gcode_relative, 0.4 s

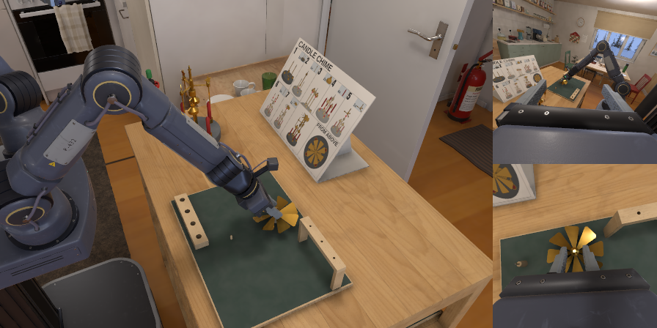R 596 -339 63, 57 -8 -82, -14 -99 0, 30. L 282 292 459, 35 -93 -10, -92 -36 12, 110. Base. Camera 245 -930 827, 31 68 -66, 90 -43 -1

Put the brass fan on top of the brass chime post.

T1 G91 G1 X0.4 Y0.2 Z-0.3 A-0.1 B-0.1 C-0.1 S27.0
T2 G91 G1 X0.0 Y0.2 Z0.0
